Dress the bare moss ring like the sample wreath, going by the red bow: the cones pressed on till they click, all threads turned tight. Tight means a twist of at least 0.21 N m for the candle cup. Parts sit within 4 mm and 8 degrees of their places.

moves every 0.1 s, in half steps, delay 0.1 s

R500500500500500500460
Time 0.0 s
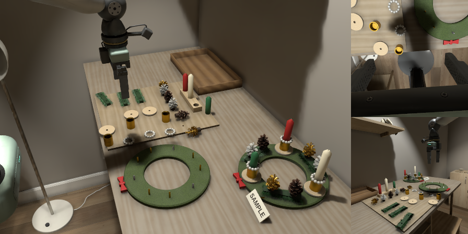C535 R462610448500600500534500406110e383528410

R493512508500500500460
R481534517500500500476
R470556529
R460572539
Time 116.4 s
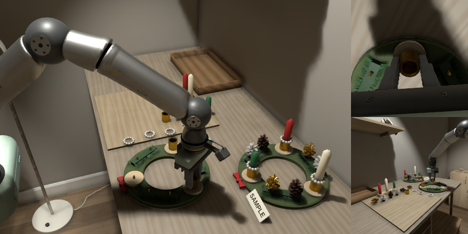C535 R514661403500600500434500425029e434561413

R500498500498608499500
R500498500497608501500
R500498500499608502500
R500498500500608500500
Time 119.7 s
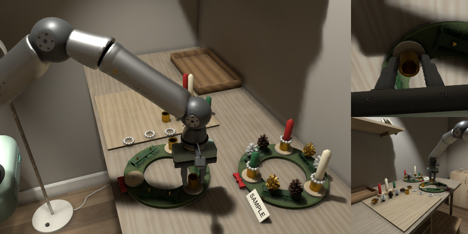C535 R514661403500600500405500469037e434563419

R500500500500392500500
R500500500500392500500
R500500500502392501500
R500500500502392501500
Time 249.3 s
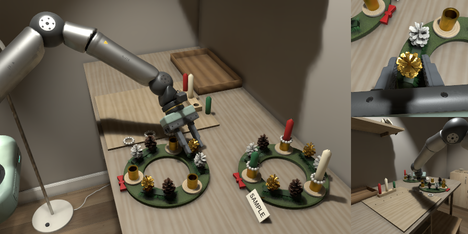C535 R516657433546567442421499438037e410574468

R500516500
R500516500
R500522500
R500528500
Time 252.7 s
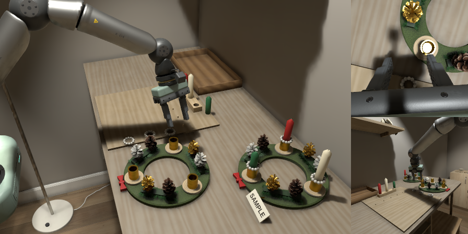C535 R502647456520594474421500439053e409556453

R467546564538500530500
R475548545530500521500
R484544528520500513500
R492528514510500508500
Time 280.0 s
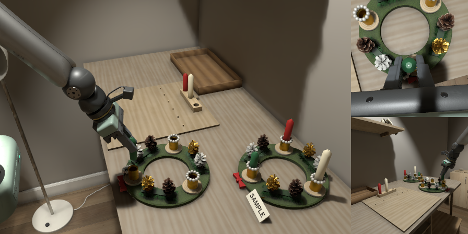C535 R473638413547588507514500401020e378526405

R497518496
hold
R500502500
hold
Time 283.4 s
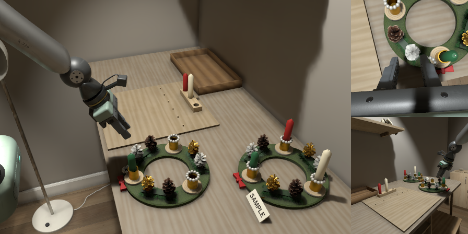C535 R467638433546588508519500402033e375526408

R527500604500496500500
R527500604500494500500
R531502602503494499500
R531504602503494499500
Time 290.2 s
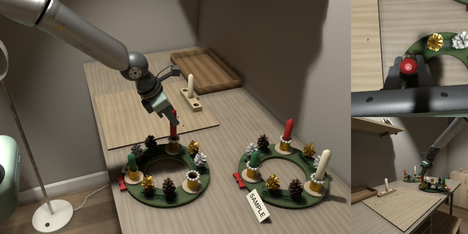C535 R501639445545588517534500406020e403536414

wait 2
R500502500
R499504502
R499510502
R500514500
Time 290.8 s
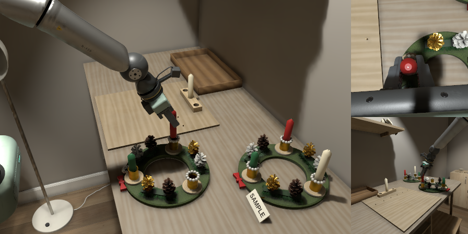C535 R501640445545588517534500406020e403536414

R501522498
R500528500
R499530502
R500524500
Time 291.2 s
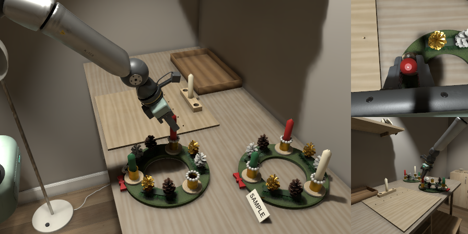C535 R501644445545588517534500406020e406537414

R500514500
hold
hold
hold
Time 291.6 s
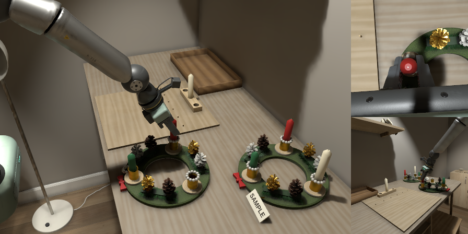C535 R501648445545588517534500406020e408539415

R500500500500500500510
R500500500500500500509
hold
hold
hold
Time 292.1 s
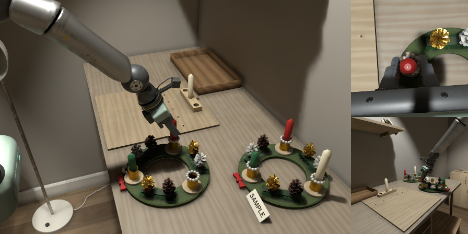C535 R501648445545588517534500406029e408539415

hold
hold
hold
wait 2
R483486493
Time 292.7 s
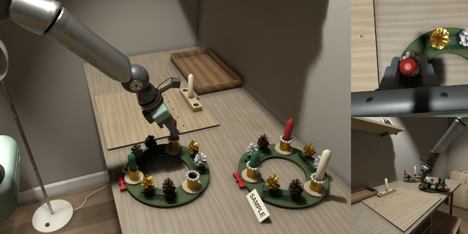C535 R501648445545588517534500406029e408539415

R466470488
R458452488
R464444498500500500504
R476440528
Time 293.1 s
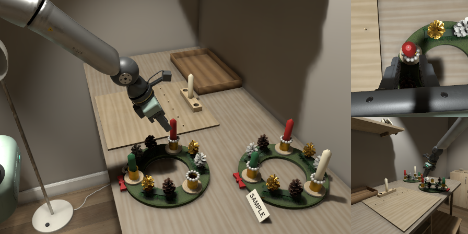C535 R494640443545588517534500406029e400534413

R487442561
R498462586
R506482597
R513498601
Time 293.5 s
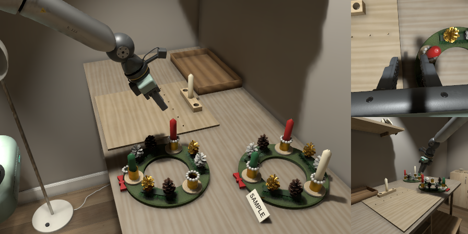C535 R491630458545588517534500406033e393532416

R514506602
R515514600
R518518599500500500500
R519522598
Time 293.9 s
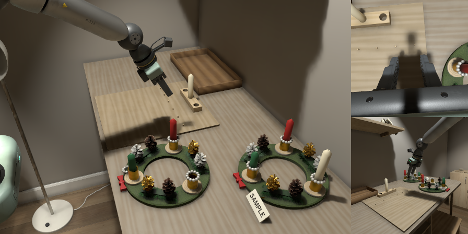C535 R494631477544588516534500406033e399537428

R520526596
R524530593
R526534592
R528540586
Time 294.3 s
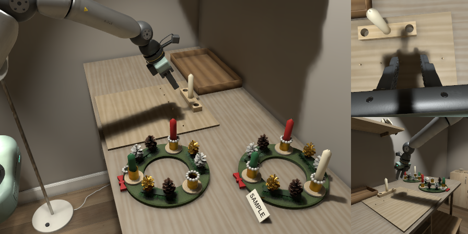C535 R500638501544588516534500406033e406547442

R529542576
R525538553
R520530530
R511516513
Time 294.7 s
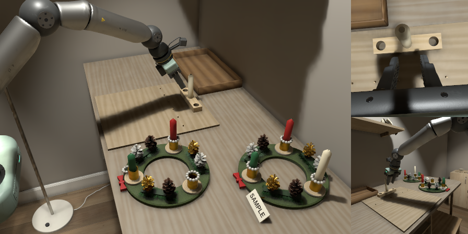C535 R506646515544588516534500406033e413561454

hold
hold
hold
R508506502
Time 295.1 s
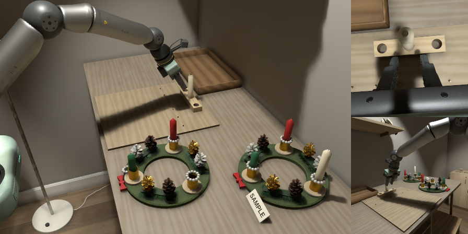C535 R507648516544588516534500406033e414563455

R517512507
R526522510
R532526513
R531524510
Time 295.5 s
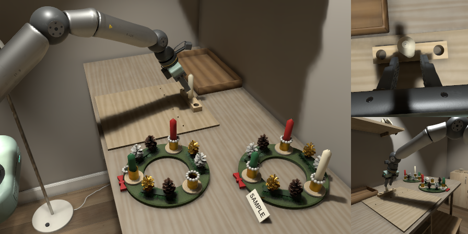C535 R511651518544588516534500406033e417567456

R526520510
R515512506
hold
hold
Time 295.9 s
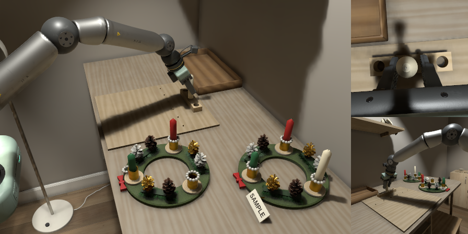C535 R516655520544588516534500406033e422575458

R500500500499500502484
hold
hold
hold
R500500500501500498496
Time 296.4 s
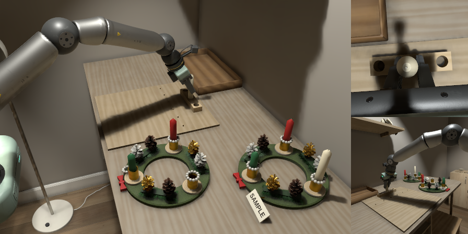C535 R516655520544589516534500406020e422575458

hold
hold
R500478500499500502505
R500456496
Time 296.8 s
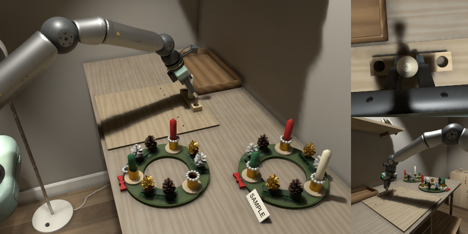C535 R516654520544588516534500406020e422575458

R501440482
R501438462
R498446433
R499460408
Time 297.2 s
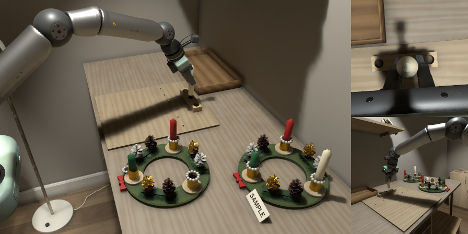C535 R516641514544588516534500406020e420568454

R500468397
R501476395
R500482393
R500484393500500500500
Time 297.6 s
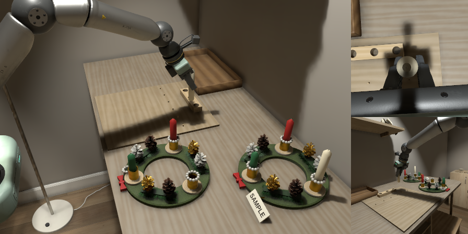C535 R516635491544588516535500406020e416554440

R499486394
R500490393
R500492393
R500492393
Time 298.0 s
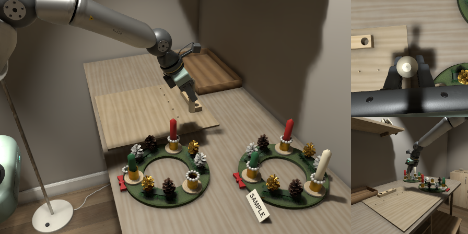C535 R515632467544588516535500406020e413545426

R500494393
R501496391
R500498393
R500500393
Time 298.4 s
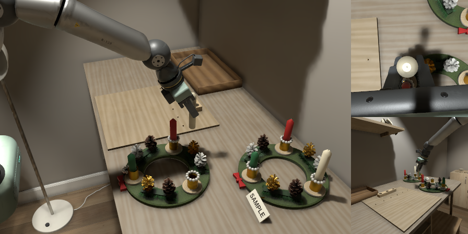C535 R515631443544588516535500406020e411540413

R500504393
R500506393
R499510394
R500516402
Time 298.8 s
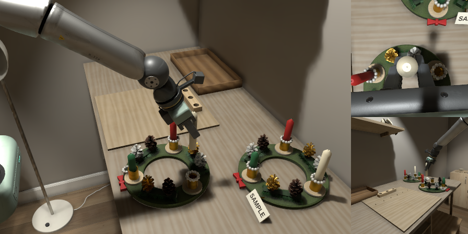C535 R515632419544588516535500406020e409538401

R501522425
R499524452
R501522478
R499518493
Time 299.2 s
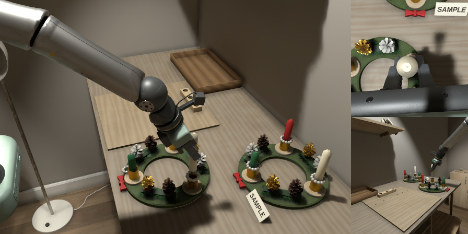C535 R515637404544588516535500406020e410540393

R500512500
hold
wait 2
R500502500
R498506499
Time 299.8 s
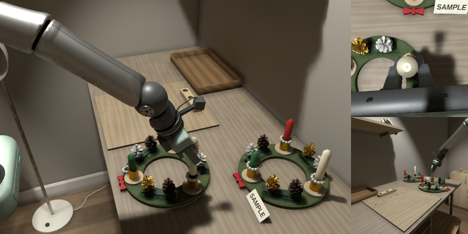C535 R515639404544588516535500406020e411540392

R498510499
R499514502
R500522500
R500526500
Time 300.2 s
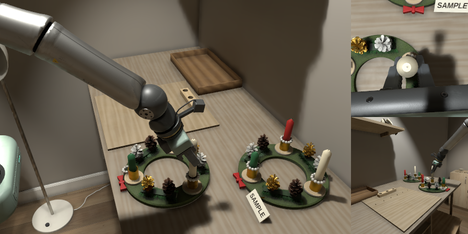C535 R514641404544588516535500406020e412541392

R500528500
R500526500
R500514500
hold
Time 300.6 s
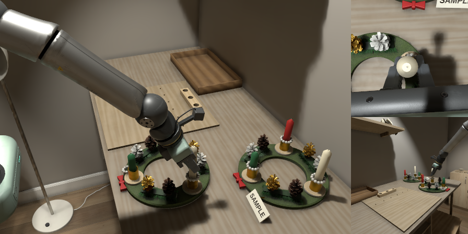C535 R514647404544588516535500406020e415543391

hold
hold
R500500500500500500510
R500500500500500500509
hold
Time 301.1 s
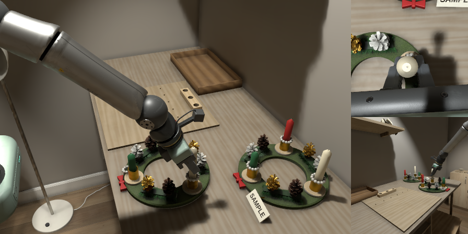C535 R514647404544588516535500406028e415543391

hold
hold
hold
R483486493
R464472487500500500540
